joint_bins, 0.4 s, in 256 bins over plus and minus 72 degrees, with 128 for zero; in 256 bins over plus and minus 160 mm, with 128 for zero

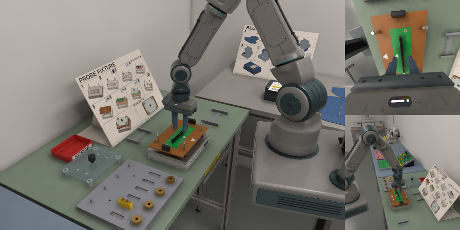R joints 34 31 27 127 -29 28 -62, 445 -78 104, 0 1 -100, 97 -24 0, 30. Torso joints 610. Base. Camera 204 920 725, 23 -84 -48, -97 -26 0

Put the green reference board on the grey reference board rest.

124 132 124 128 124 123 131 70 128 128 128 128
